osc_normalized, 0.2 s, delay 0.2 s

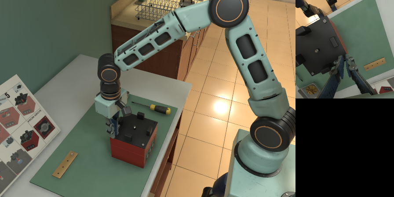R 523 66 162, 0 1 -100, 19 98 1, 7. Base. Camera 223 575 855, 24 -70 -67, -93 -36 5

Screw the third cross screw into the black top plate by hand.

[0.001, -0.002, 0.000, 0.002, 0.000, -0.709, 1.00, 0.000, 0.000, 0.000]
